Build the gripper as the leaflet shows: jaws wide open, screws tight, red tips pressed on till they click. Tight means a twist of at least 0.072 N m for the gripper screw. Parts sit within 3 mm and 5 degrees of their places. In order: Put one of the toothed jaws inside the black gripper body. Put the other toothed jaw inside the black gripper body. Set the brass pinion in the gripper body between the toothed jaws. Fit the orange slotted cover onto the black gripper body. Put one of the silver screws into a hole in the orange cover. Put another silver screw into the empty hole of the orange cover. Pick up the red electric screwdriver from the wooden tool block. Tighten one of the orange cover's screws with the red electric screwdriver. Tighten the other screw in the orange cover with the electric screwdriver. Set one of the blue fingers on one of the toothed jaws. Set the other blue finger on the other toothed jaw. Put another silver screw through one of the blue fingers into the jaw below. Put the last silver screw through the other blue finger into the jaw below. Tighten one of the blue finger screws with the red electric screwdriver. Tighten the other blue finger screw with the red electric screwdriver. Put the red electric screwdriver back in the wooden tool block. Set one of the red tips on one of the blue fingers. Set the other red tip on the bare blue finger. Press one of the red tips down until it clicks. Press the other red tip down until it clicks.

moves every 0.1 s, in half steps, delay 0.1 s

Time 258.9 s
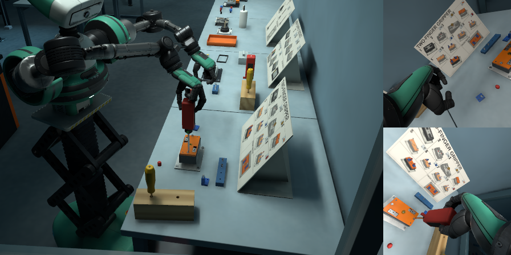C534 R500653509493595470599502484037t514518625i524570625m506570625r490543556l480539554e416592470 L514669584500600499410500543009t518470606i518436608m506457574r490460566l479461560e453629671

R495504493
R497504493
R501504494
R505504497
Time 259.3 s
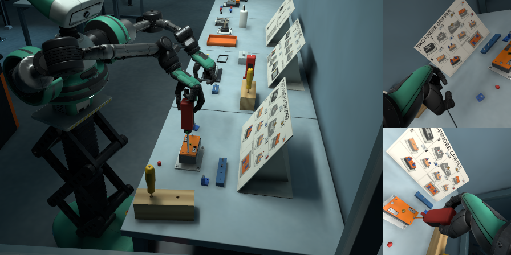C534 R499653508494595470599502484037t514518625i524570625m506570625r490543556l480539554e416592469 L514669584500600499410500543009t518470606i518436608m506457574r490460566l479461560e453629671

R504504499
R504504503
hold
R500504502
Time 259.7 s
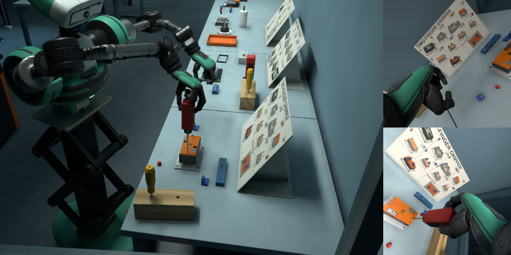C534 R500653508493595470599502484037t514518625i524570625m507570625r490543556l480539554e416592469 L514669584500600499410500543009t518470606i518436608m506457574r490460566l479461560e453629671

R498504502
R496504499
hold
hold
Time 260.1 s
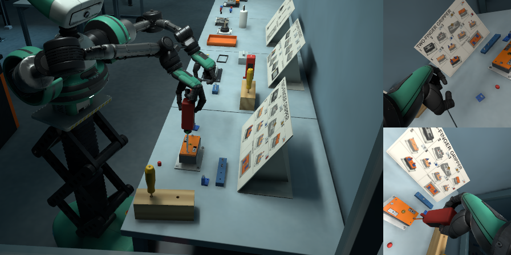C534 R499653508493595470599502484037t513518625i524570625m507570625r490543556l480539554e416592469 L514669584500600499410500543009t518470606i518436608m506457574r490460566l479461560e453629671

hold
hold
R498506500
R498508500
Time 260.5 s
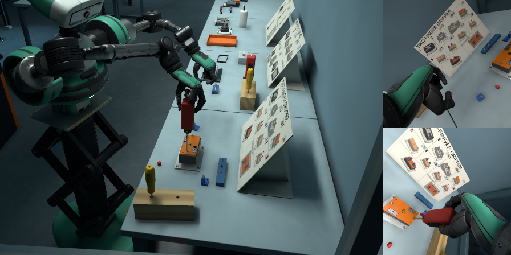C534 R499653508493595470599502484037t513518625i524570625m507570625r490543556l480539554e416592469 L514669584500600499410500543009t518470606i518436608m506457574r490460566l479461560e453629671

hold
hold
hold
hold
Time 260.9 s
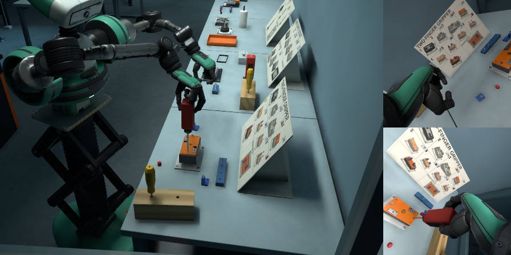C534 R499653508493595470599502484037t513518625i524570625m507570625r490543556l480539554e416592469 L514669584500600499410500543009t518470606i518436608m506457574r490460566l479461560e453629671

hold
hold
R498508500
R498510500502500502500
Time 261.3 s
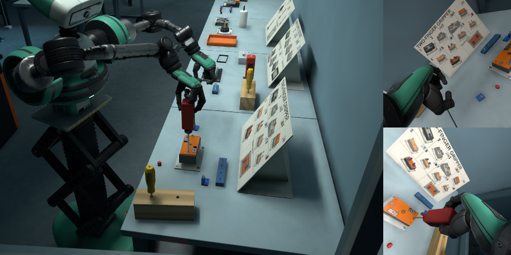C534 R499653508494595470599502484037t514518625i524570625m506570625r490543556l480539554e416592469 L514669584500600499410500543009t518470606i518436608m506457574r490460566l479461560e453629671

hold
R500508498
hold
hold
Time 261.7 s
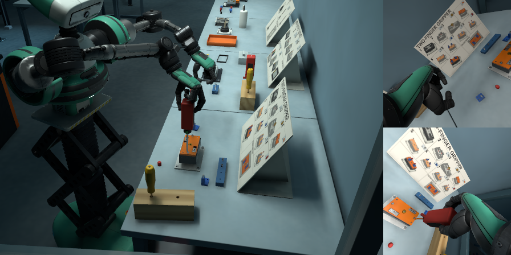C534 R499653508493595471599502484037t513518625i524570625m507570625r490543556l480539554e416592469 L514669584500600499410500543009t518470606i518436608m506457574r490460566l479461560e453629671

hold
R498508500
R498510500
hold
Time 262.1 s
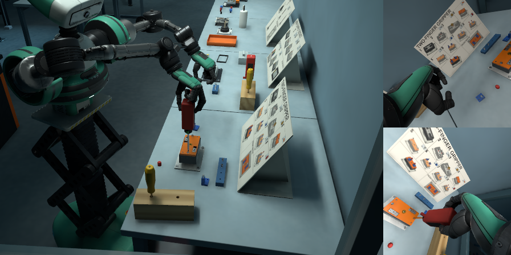C534 R499654508493595471599502484037t513518625i524570625m506570625r490543556l480539554e416592469 L514669584500600499410500543009t518470606i518436608m506457574r490460566l479461560e453629671

hold
hold
hold
hold
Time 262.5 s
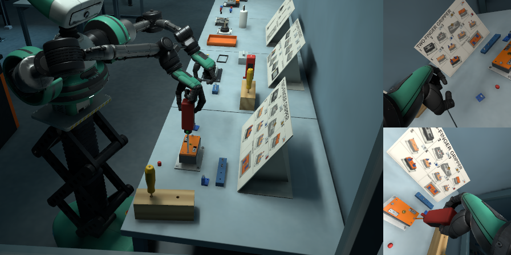C534 R499654508493595471599502485037t513518625i524570625m506570625r490543556l480539554e416592469 L514669584500600499410500543009t518470606i518436608m506457574r490460566l479461560e453629671

hold
hold
R498504498
hold
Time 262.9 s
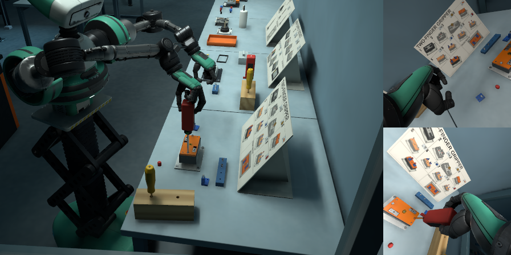C534 R499654508493595471599502485037t513518625i524570625m507570625r490543556l480539554e416593469 L514669584500600499410500543009t518470606i518436608m506457574r490460566l479461560e453629671

hold
hold
hold
R498506500
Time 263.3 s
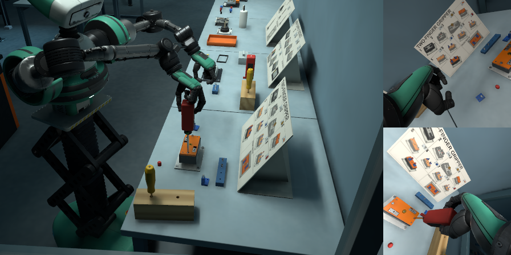C534 R499654508493595471599502485037t512518625i524569625m507570625r490543556l480539554e416593469 L514669584500600499410500543009t518470606i518436608m506457574r490460566l479461560e453629671

hold
R498508500
hold
R500508498
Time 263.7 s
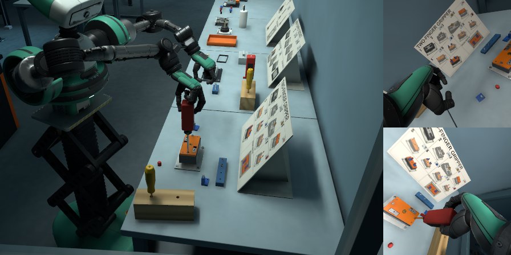C534 R499654508494595471599502485037t511518625i524569625m507570625r490543556l480539554e416593469 L514669584500600499410500543009t518470606i518436608m506457574r490460566l479461560e453629671

R500508498
hold
hold
hold
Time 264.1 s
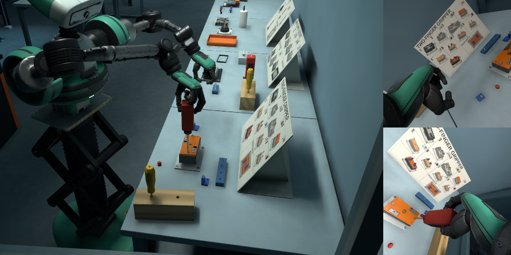C534 R499655508494595471599502485037t509517624i524568625m507570625r490543556l480539554e416593469 L514669584500600499410500543009t518470606i518436608m506457574r490460566l479461560e453629671

hold
R498508498l500499501
Rt509519497
R499508496
